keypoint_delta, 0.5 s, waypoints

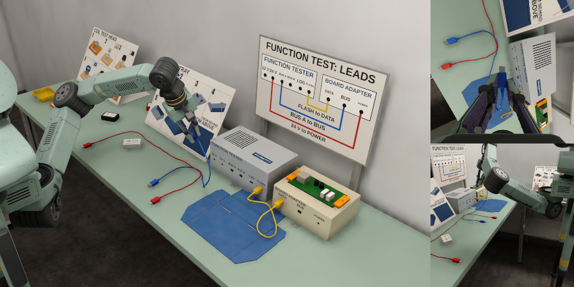R -69 671 1123, 28 93 24, 82 -36 44, 16. Base. Camera 909, 0 53 85, 100 0 0

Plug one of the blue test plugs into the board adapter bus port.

R613499417508494514488509481 B500500500
